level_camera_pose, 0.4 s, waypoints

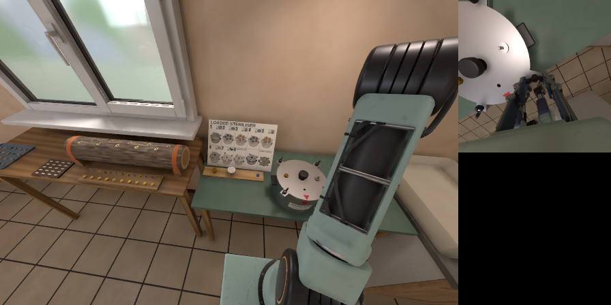R 453 611 344, 0 100 0, 91 0 -40, 40. Base. Camera 798, 0 71 70, 100 0 0
R613653336500600500591500460040 B500500500

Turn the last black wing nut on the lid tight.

R613653336500600500524500403035
